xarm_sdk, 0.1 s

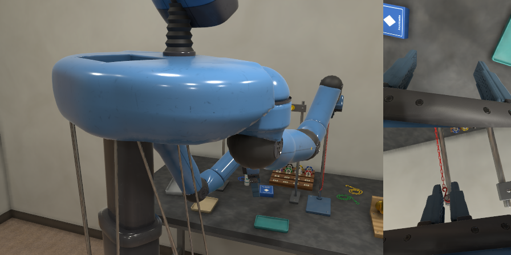R 824 102 424, 66 43 -62, -54 84 0, 15. L 597 260 98, 25 -1 -97, -71 -68 -17, 94. Base. Camera -447 -727 742, 56 79 -26, 82 -58 0
right.set_servo_cartesian([824.2, 101.9, 424.2, 179.7, 51.8, -147.5])
right.set_gripper_position(136)
left.set_servo_cartesian([596.6, 260.2, 98.2, -169.9, -10.2, -48.3])
left.set_gripper_position(850)
base.move(0.0, 0.0, 0.0)

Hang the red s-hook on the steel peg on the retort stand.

right.set_servo_cartesian([823.7, 102.5, 424.7, 180.4, 52.0, -146.4])
right.set_gripper_position(498)
left.set_servo_cartesian([596.5, 260.2, 98.3, -169.8, -10.2, -48.3])
base.move(0.1, -0.1, 0.0)
